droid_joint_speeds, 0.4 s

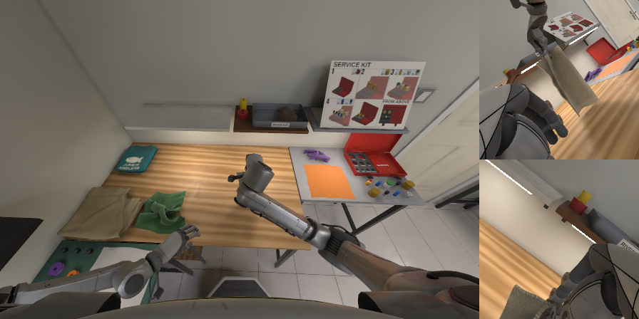R joints 24 16 -51 116 -15 -92 60, 567 -46 268, 21 -1 -98, 98 -4 21, 0, tips 17 41 135, 25 55 136, 3 55 135, -11 51 131. L joints 1 65 -70 107 -104 -29 144, 330 196 112, 41 -33 -85, -66 53 -53, 34, tips 14 -25 134, 25 -76 135, 6 -76 136, -11 -76 131. Torso joints 920. Base. Head 0 48. Camera 132 2 837, 67 0 -75, 0 -100 0

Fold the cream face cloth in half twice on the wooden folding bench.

[0.00, 0.00, 0.00, 0.00, 0.00, 0.00, 0.00, 1.00, 0.000, 0.000, 0.000, 0.000, 0.000, 0.000, 0.000, 0.000, 0.000, 0.000, 0.000, 0.000, 0.00, 0.00, 0.00, 0.00, 0.00, 0.00, 0.00, 0.67, 0.000, 0.000, 0.000, 0.000, 0.000, 0.000, 0.000, 0.000, 0.000, 0.000, 0.000, 0.000, 0.000, 0.000, 0.000, 0.000, 0.00, 0.00]
